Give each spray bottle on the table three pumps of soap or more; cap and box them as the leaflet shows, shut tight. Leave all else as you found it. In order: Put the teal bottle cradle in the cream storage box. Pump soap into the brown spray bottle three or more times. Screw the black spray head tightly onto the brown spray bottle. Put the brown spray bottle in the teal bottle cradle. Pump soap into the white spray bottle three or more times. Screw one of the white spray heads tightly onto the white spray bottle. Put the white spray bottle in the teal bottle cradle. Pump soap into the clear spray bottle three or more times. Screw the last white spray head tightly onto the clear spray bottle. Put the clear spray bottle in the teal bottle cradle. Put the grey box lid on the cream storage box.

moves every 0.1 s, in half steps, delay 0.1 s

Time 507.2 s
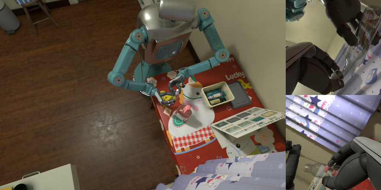C567 R561793367595468496495497400025t514527624i520566626m502568625e462770392 L564771368511456411599510507017t514469625i521436625m503438625e645765436

hold
hold
hold
hold
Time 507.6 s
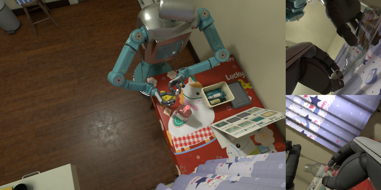C567 R561793367595468496495497400025t514527624i520566626m502568625e462770392 L564771368511456411599510507017t514469625i521436625m503438625e645765436

hold
hold
hold
hold
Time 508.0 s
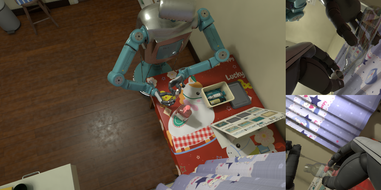C567 R561793367595468496495497400025t514527624i520566626m502568625e462770392 L564771368511456411599510507017t514469625i521436625m503438625e645765436

hold
hold
hold
hold
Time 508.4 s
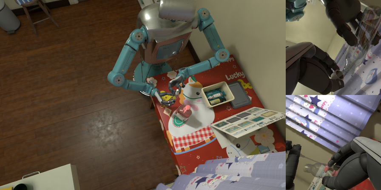C567 R561793367595468496495497400025t514527624i520566626m502568625e462770392 L564771368511456411599510507017t514469625i521436625m503438625e645765436

hold
hold
hold
hold
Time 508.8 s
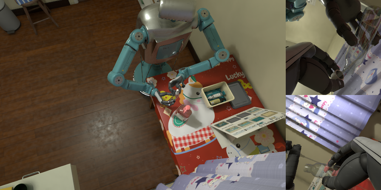C567 R561793367595468496495497400025t514527624i520566626m502568625e462770392 L564771368511456411599510507017t514469625i521436625m503438625e645765436

hold
hold
hold
L502506500
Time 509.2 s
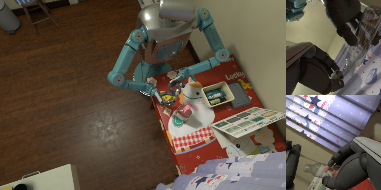C567 R561793367595468496495497400025t514527624i520566626m502568625e462770392 L564771368511456411599510507017t514469625i521436625m503438625e645765436

L502498500
L504486499
L504476501
Rt503517495m502493498 L504460501e512472497
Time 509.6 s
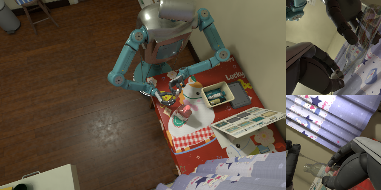C567 R561792367594467496495496400025t515526624i520566626m503567625e462769392 L564769368511457411599509508017t516470625i521437625m504439624e646763436

L502446502e513464495
Rt501516496i500488496m501497499 L502438502e514464497
Rt501513497i500490497m500498499 L504440501t501481494m500504498e514466499
L506440501e512464499
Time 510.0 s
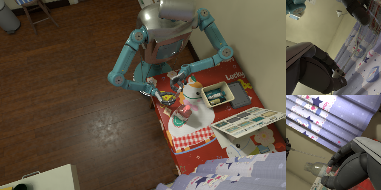C567 R561791367594467496495496400025t516526624i520565626m505566625e463769392 L565759369511457410599509507016t522470625i521436625m504442623e649757436

L504444501t497481494e510466498
L502466500t497487496i499509497m501502499e506478499
hold
L500498500t498487496
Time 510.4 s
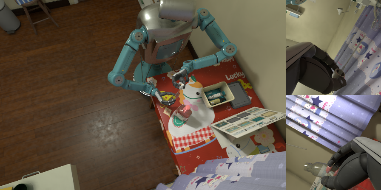C567 R561792367594467496495496400025t516526624i521565626m505566625e463769392 L565749369511457410599509508016t519470625i521436625m504441623e651751435

Lm500503499
hold
hold
Lt499486496
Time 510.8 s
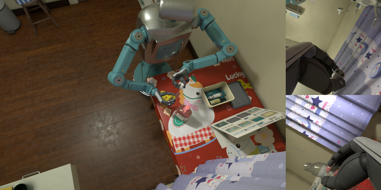C567 R561792367594467496495496400025t516526624i521565626m505566625e463769392 L565749369511457410599509508017t518470625i520436625m504440624e651750435

Lt499485496
Lm501504499
Li500510497
hold
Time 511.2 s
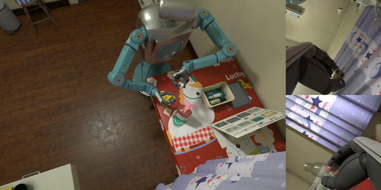C567 R561792367594467496495496400025t516526624i521565626m505566625e463769392 L565749369511457410599509508017t517470625i520436625m504440624e651751435

Lt500484495m500505498
hold
Li500511497
Lt500483495m500506498
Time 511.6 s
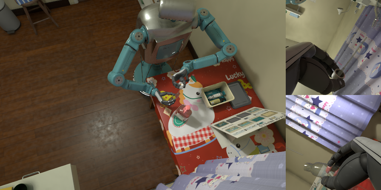C567 R561792367594467496495496400025t516526624i521565626m505566625e463769392 L565749369511457410599509508017t516470625i521436625m504439624e651751435

hold
Li499511496m501506497
hold
Rt500513497m500498500
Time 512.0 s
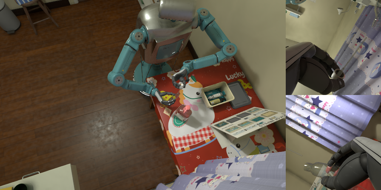C567 R561792367594467496495496400025t516526624i521565626m505566625e463769392 L565749369511457410599509508017t516470625i521436625m504439625e651751435

hold
Lt501482494
hold
hold
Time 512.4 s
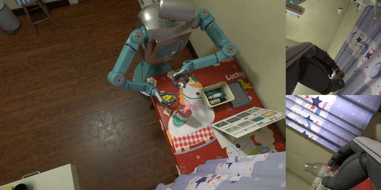C567 R561792367594467496495496400025t514526624i521565626m504567626e463769392 L565749369511457410599509508017t516470625i521437625m505440624e651751435

hold
hold
hold
hold
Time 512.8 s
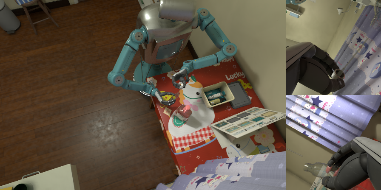C567 R561792367594467496495496400025t514526624i521565626m504567626e463769392 L565749369511457410599509508017t516470625i521437625m505439624e651751435

hold
hold
Rt503512497
hold
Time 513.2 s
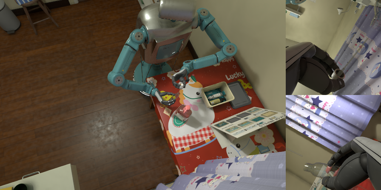C567 R561792367594467496495496400025t514526624i521565626m504567626e463769392 L565749369511457410599509508017t516470625i521437625m505439624e651751435

hold
hold
hold
hold
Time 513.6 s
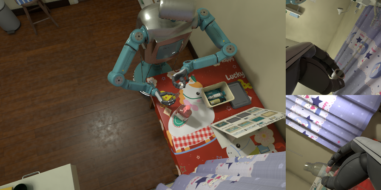C567 R561792367594467496495496400025t515526624i521565626m504567626e463769392 L565749369511457410599509508017t516470625i521437625m505439624e651751435

hold
hold
hold
hold
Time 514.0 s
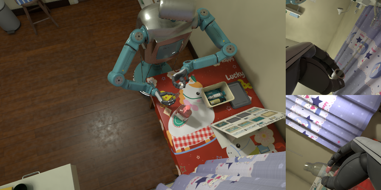C567 R561792367594467496495496400025t515526624i521565626m504567626e463769392 L565749369511457410599509508017t516470625i521437625m505439624e651751435

hold
hold
hold
hold
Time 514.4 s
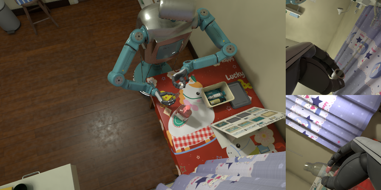C567 R561792367594467496495496400025t515526624i521565626m504567626e463769392 L565749369511457410599509508017t516470625i521437625m505439624e651751435

hold
hold
hold
hold
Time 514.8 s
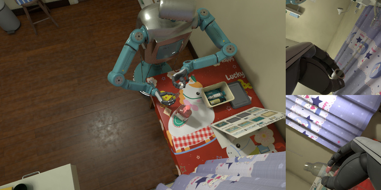C567 R561792367594467496495496400025t515526624i521565626m504567626e463769392 L565749369511457410599509508017t516470625i521437625m505439624e651751435

hold
hold
hold
hold
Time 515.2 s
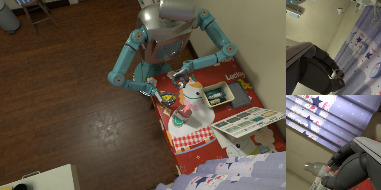C567 R561792367594467496495496400025t515526624i521565626m504567626e463769392 L565749369511457410599509508017t516470625i521437625m505439624e651751435

hold
hold
hold
hold
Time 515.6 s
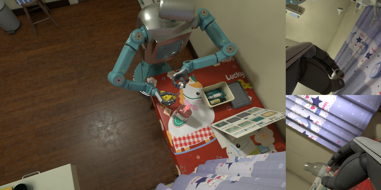C567 R561792367594467496495496400025t515526624i521565626m504567626e463769392 L565749369511457410599509508017t516470625i521437625m505439624e651751435

hold
hold
hold
hold
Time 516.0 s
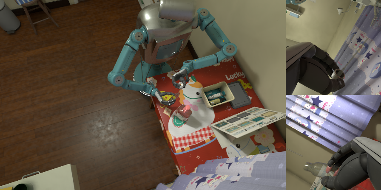C567 R561792367594467496495496400025t515526624i521565626m504567626e463769392 L565749369511457410599509508017t516470625i521437625m505439624e651751435

hold
hold
hold
hold
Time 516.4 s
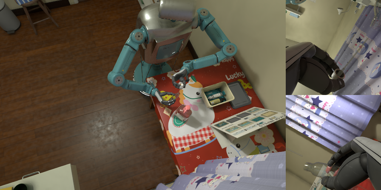C567 R561792367594467496495496400025t515526624i521565626m504567626e463769392 L565749369511457410599509508017t516470625i521437625m505439624e651751435

hold
hold
hold
hold
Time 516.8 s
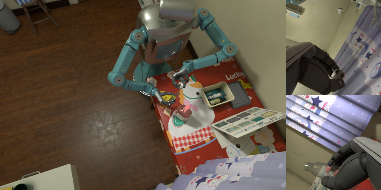C567 R561792367594467496495496400025t515526624i521565626m504567626e463769392 L565749369511457410599509508017t516470625i521437625m505439624e651751435

hold
hold
hold
hold
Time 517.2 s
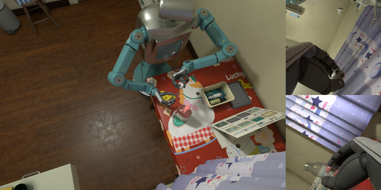C567 R561792367594467496495496400025t515526624i521565626m504567626e463769392 L565749369511457410599509508017t516470625i521437625m505439624e651751435

Rt501512498m500497499
hold
hold
hold
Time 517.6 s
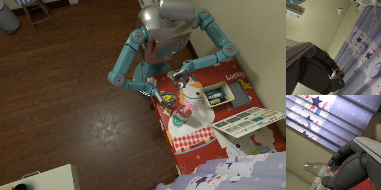C567 R561792367594467496495496400025t515525625i521565625m504566625e463769392 L565749369511457410599509508017t516470625i521437625m505439624e651751435

hold
hold
hold
hold
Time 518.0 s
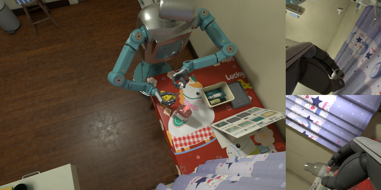C567 R561792367594467496495496400025t515525625i521565625m504566625e463769392 L565749369511457410599509508017t516470625i521437625m505439624e651751435

hold
hold
hold
hold
